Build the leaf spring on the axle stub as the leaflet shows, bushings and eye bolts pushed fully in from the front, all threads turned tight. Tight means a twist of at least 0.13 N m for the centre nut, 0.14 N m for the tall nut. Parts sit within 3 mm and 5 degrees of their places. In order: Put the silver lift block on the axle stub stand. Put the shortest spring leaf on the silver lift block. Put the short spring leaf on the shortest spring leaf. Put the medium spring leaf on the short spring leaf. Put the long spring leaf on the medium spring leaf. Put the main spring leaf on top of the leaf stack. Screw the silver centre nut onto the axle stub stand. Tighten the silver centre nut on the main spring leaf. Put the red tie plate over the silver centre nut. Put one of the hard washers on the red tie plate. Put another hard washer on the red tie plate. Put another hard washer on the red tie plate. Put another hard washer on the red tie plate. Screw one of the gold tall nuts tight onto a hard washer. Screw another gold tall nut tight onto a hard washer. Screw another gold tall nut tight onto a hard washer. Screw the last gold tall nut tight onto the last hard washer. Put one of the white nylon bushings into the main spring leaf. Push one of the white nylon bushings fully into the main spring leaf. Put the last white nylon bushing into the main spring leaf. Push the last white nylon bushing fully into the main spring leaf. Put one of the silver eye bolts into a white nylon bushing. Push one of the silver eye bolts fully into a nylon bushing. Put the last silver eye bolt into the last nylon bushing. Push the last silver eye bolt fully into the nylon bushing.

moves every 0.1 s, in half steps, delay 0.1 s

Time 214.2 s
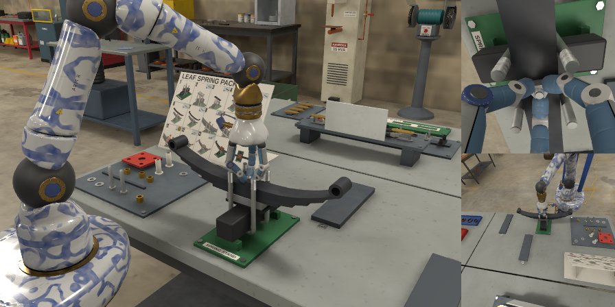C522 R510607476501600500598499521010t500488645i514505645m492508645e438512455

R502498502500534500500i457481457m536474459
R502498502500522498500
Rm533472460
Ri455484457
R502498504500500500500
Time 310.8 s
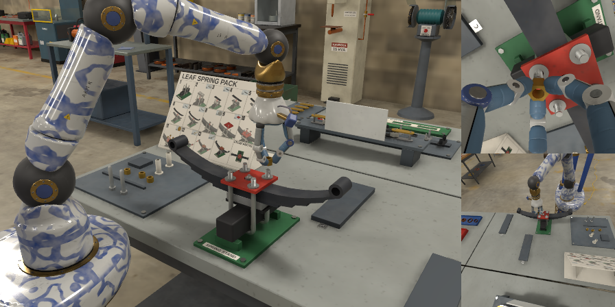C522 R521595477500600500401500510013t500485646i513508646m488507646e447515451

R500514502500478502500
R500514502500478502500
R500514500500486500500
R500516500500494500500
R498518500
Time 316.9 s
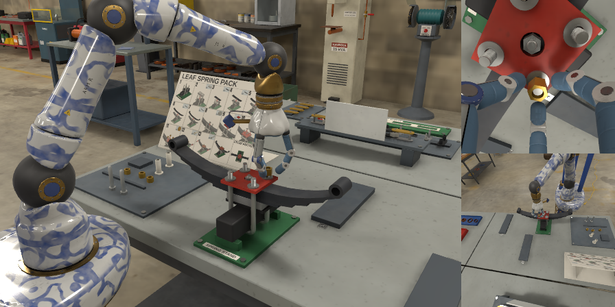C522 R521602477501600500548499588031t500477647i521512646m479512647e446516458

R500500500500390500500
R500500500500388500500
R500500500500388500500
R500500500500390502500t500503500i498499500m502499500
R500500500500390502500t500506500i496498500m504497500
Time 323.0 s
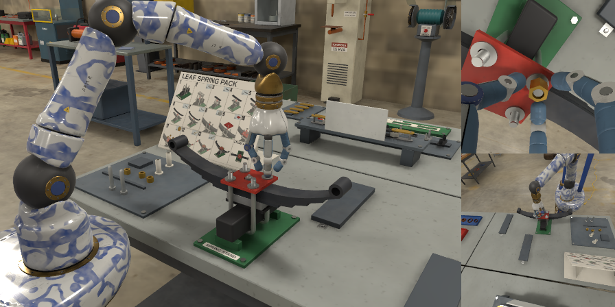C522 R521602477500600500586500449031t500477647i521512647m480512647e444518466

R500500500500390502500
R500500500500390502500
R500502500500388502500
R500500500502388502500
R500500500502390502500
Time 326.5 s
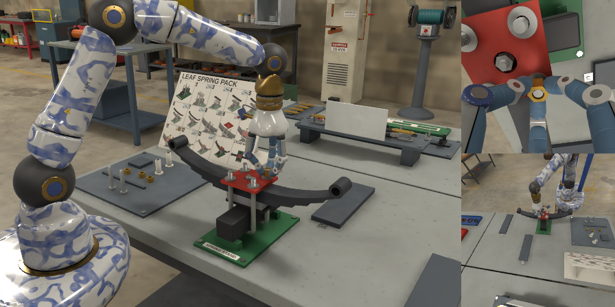C522 R521602477500600500600500505014t500485647i513507646m487507647e445517462

R502498500500610498500i487493493m514491492e493508527
R502498500500610498500
R500498500500610498500
R500498500500610498500
R500498500500612498500
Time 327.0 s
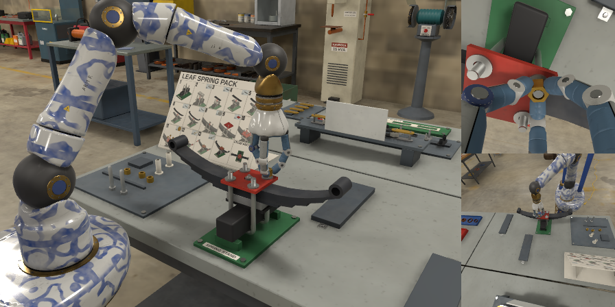C522 R521603477500600500558500419014t500486647i513508646m486507647e443519469

R500498502498612498500
R500496502498610500500i488492493
R500498500500610500500
R500498500500610498500
R500496502500604498500t500509496i490493495m511492494
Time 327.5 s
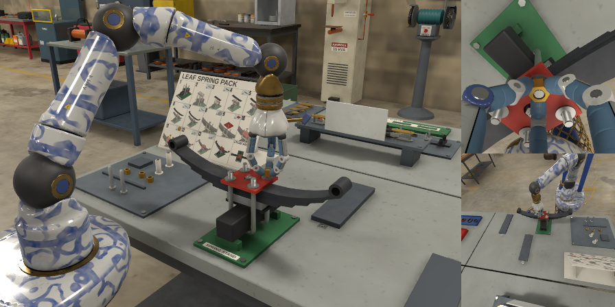C522 R521603477499600500462500408014t500486647i513508646m487508647e443522476

R500496502500566498500t500503499i496498499m504497499
Rt500499500i500501500m499500500
R498496500500504500500t500499500i500501500m499500500
R500498500t500498499i501501499m498500499
Rt500498500i501501499m498501500
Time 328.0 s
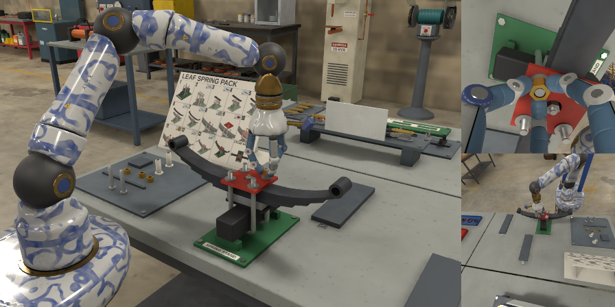C522 R521602477500600500422500437018t500485647i516509648m486509647e442524479

Rt500494500i504502499m495503500
Rt500493500i506503499m495503500
Ri504502500
hold
R498500500500492500500m499500500
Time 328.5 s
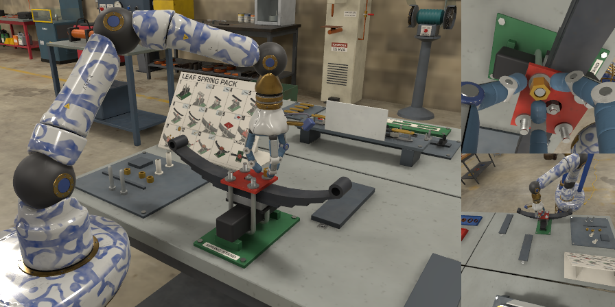C522 R521602477500600500422500437030t500477647i520512646m481512647e442524479

R498500500500454500500
R500500500500414502500
R502500498500394502500
R502500498500392500500
R500500500500390500500e502488478
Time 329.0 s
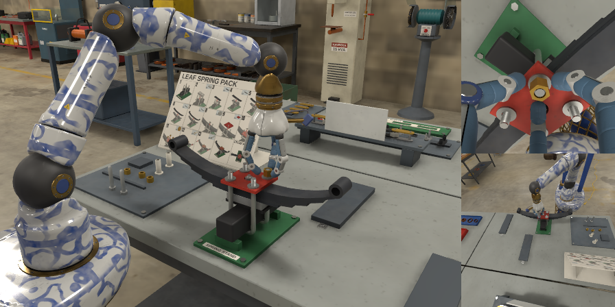C522 R521603477500600500464500407031t500477646i521512647m480512647e443521475

R498500500500390502500
R500500500500390502500
R500498498500390502500
R500500498500390502500
R500500500502390502500
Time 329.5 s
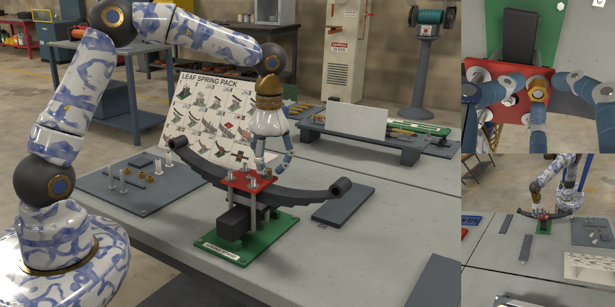C522 R521602477500600499559499419031t500477646i521512647m480512647e444518469

R500500500502390502500
R500500498500388500500
R500500500500388500500
R500500500500390502500
R500500500500390502500
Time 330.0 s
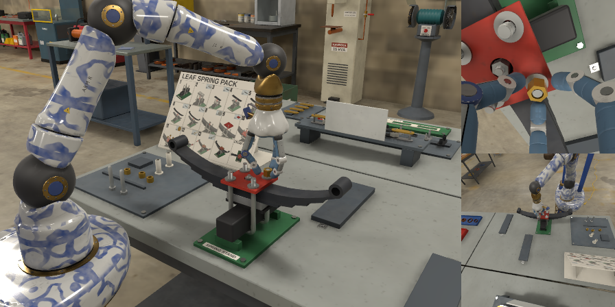C522 R521602477501600500600499507031t500477646i521512647m480512647e445517462

R500500500500390502500
R500500500502390502500
R500500500502390502500
R500500498500390500500
R500500498500390500500e503500490
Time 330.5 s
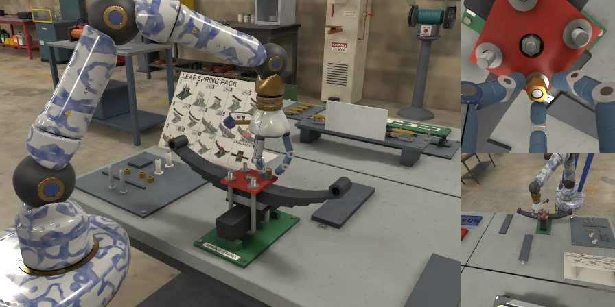C522 R521603477500600500548500588031t500477646i521512647m480512647e447516457

R500500500500390502500
R500500502500388502500
R500500500502388500500
R500500498502390500500t500503500i498499500m503498500
R500500500500390500500t500505500i496497500m505497500
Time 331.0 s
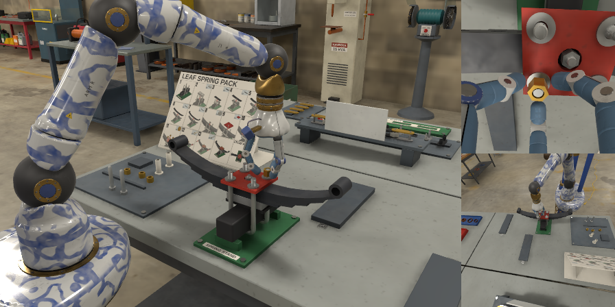C522 R521603477500600500451500587031t500477646i521512647m480512647e448516454

R500500500500396500500
R498498500500434500500t500505500i496497500m505497500
R500498500500476500500t500505500i496498500m505497500
R500500500t500505500i496498500m505497500
Rt500500499i495498500m501499499
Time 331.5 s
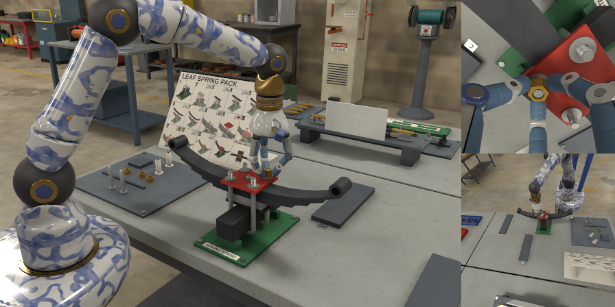C522 R521602477500600500406500535018t500483647i516509647m486508647e449516451

R500500498500508500500t500502498i496498498m505497497
R500500500500544500500t500507496i492495495m510494494
R500500500500586500500t500510496i489494493m514492492
R500500500500606500500t500508497i490495495m512492494
R500498500500610500500t500509496i489495494m513492493
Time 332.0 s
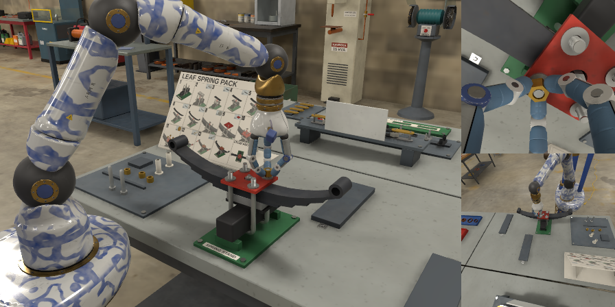C522 R521603477500600500422500562015t500485646i514507646m487508647e448516452

R500498500500610500500t500510496i488494493m514491492
R500498500498610500500i487493493
R500498500498612500500
R500498502500612498500
R500498502500610498500t500510495m514491492
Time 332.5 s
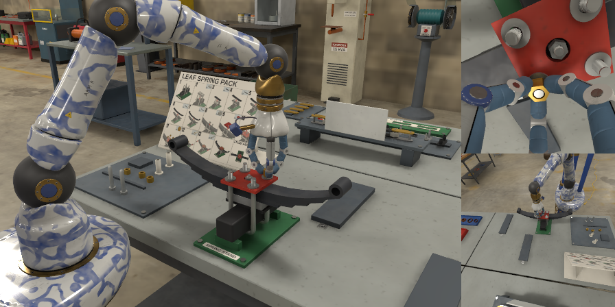C522 R521603477500600500511500599014t500485646i514507646m488508647e447516456

R500498502500610500500
R500498502500612500500
R500498502500612498500e491504525
R500498502500610498500
R500498502500610498500
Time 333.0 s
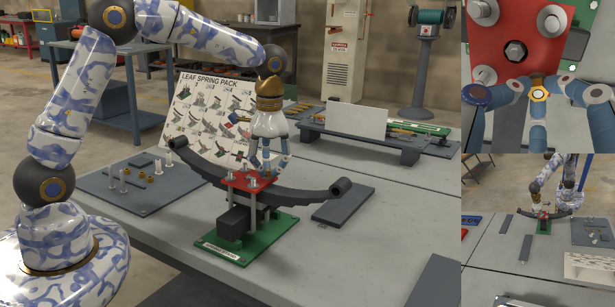C522 R521603477500600500590500544014t500485646i514507646m487507647e446517461

R500498502500610500500
R500498502500610500500
R502496502500610498500
R500496502498610498500
R500498502498612498500
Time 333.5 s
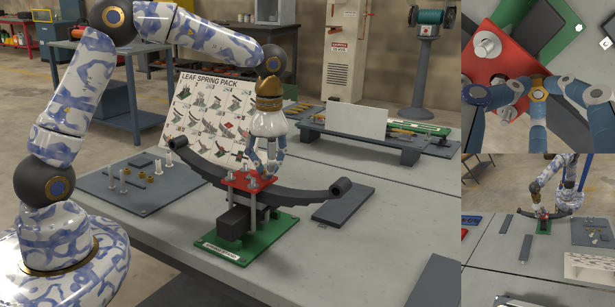C522 R521603477500600500585500448014t500485646i513507646m487507647e444518466

R502496502500612498500
R500496502500610498500
R500496502500610498500m515490490
R500496502500610498500
R500496502500610498500
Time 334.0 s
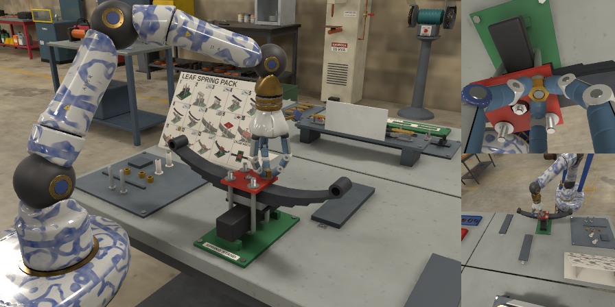C522 R521603477500600500501500400014t500486646i513508646m487508647e443520473

R500496502500610498500
R500496502500604498500t500507497i490495495m511492494e497518534
R500494502500566498500t500502499i497498498m504497498
R500494502500526500500t500499500i500501500m499500500
R500496500i500500499m498500500
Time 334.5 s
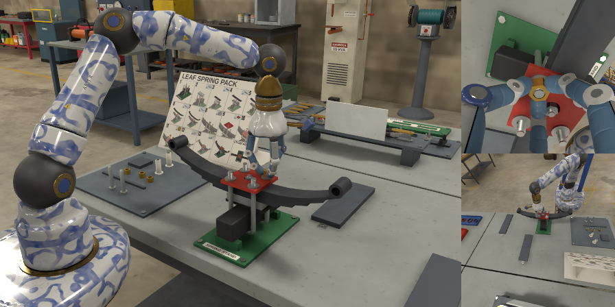C522 R521603477500600500424500435015t500485646i515508647m487508647e442524480

Rt500498500i500501499m498501500
Rt500497500i501501500m498501500
Rt500494500i504503500m494503500
Rt500494500i505503500m494503499
Ri503502500
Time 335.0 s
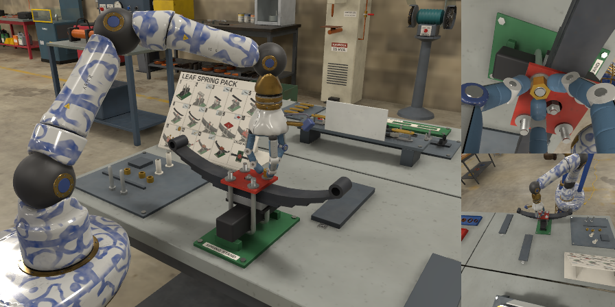C522 R521603477500600500422500437022t500481646i517510647m484510647e442524480

hold
R500500500500492500500t500499500
R500500500500456500500
R500500498500416500500
R500498498500394502500
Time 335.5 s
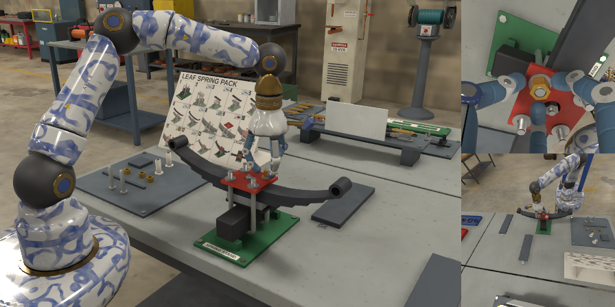C522 R521603477500600500431500428031t500477646i521512647m479512646e442523479

R500500498500390502500
R500500500500388502500
R500500500500390500500
R500500500500390500500
R500500500500390502500
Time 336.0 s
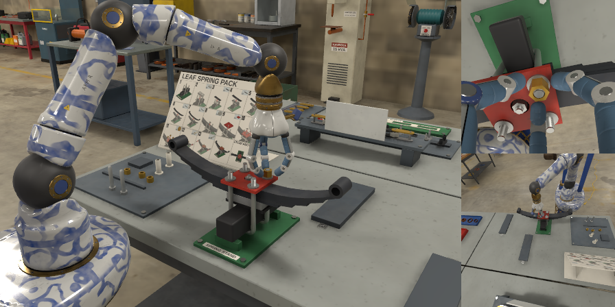C522 R521603477500600500523500403031t500477646i521512647m479512646e443519471

R500500498500390502500
R500500498500390502500
R500500500500388502500
R500500500502388502500
R500498500502390502500
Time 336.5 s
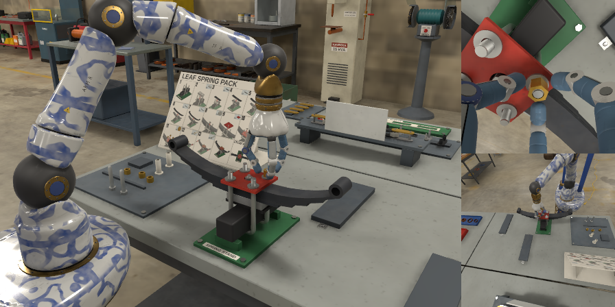C522 R521603477500600499594500467031t500477646i521512647m479512646e445517464

R500500498500390500500
R500500500500390500500e503498488
R500500500500390502500
R500500500500390502500
R500500500500390502500
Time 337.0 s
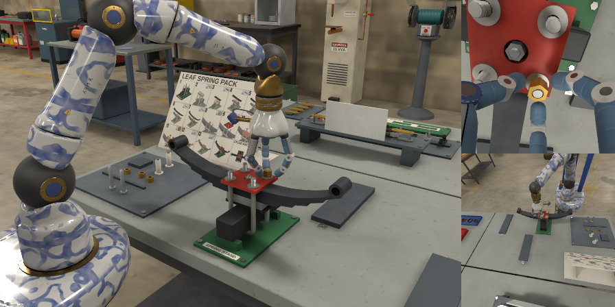C522 R521603477500600500578500562031t500477646i521512647m479512646e446516460

R500500500502390502500
R500500500502388502500
R500500500500388500500
R500500500500390500500
R500500500500390500500
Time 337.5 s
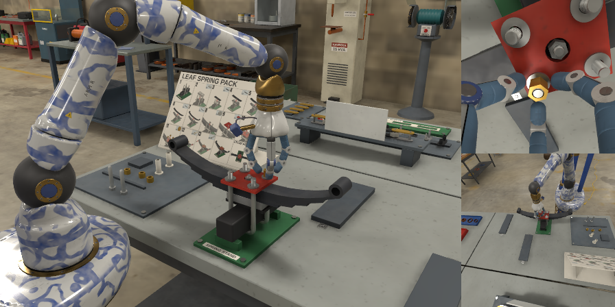C522 R521603477500600500489500599031t500477646i521512647m479512646e447516455

R500500498502390500500t500502500i498498500m502499500
R498500498502390500500t500504500i496497500m504498500
R500500500500396500500t500504500i496497500
R500498500500434500500t500504500i495498500m504498500
R500498500500476500500t500504500i495498500m504498500
